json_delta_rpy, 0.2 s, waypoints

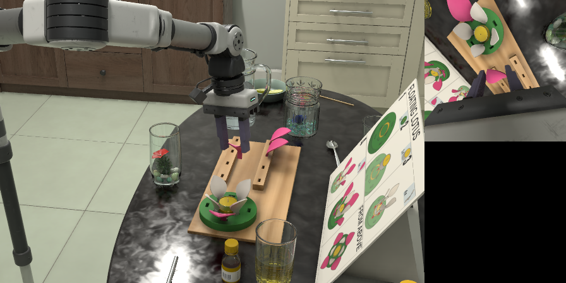R 710 266 126, 17 -7 -98, -98 12 -17, 42. Camera 1177 -743 742, -40 78 -48, 89 46 0

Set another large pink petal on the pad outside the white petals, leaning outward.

{"arm": {"position": {"x": -13.4, "y": -23.0, "z": 5.0}, "rotation": {"roll": -0.2, "pitch": 0.3, "yaw": -20.8}, "grip": 0.37}}
